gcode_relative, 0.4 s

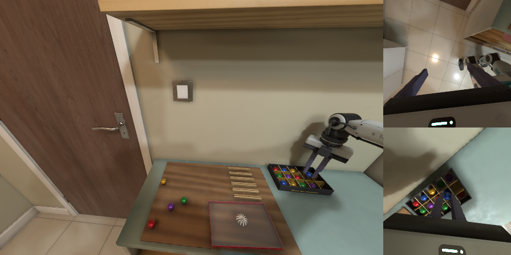R 336 -681 63, 0 0 -100, -95 -30 0, 22. L 271 400 196, 0 0 -100, 0 -100 0, 128. Base. Head -21 30. Camera 154 -32 530, 81 -31 -50, -36 -93 0

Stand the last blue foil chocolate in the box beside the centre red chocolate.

T1 G91 G1 X-0.5 Y-0.4 Z-15.8 A0.0 B0.0 C0.0 S20.1
